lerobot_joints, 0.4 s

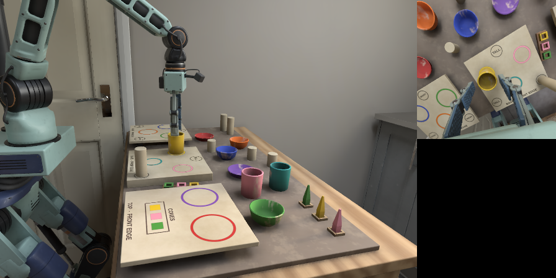R joints 34 21 43 109 -17 57 27, 470 14 128, 0 0 -100, -18 -98 0, 67. Torso joints 329. Base. Camera 433 -885 366, 15 94 -30, 99 -15 2
{"j1.pos": 34.0, "j2.pos": 20.8, "j3.pos": 43.2, "j4.pos": 108.8, "j5.pos": -17.1, "j6.pos": 56.7, "j7.pos": 27.0, "grip.pos": 48, "t1.pos": 329.1, "forward.pos": 0.0, "left.pos": 0.0, "turn_left.pos": 0.0}

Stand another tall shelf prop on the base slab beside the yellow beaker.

{"j1.pos": 25.1, "j2.pos": 24.0, "j3.pos": 43.3, "j4.pos": 99.8, "j5.pos": -20.8, "j6.pos": 59.4, "j7.pos": 30.5, "grip.pos": 44, "t1.pos": 329.0, "forward.pos": -0.1, "left.pos": -0.2, "turn_left.pos": 0.0}
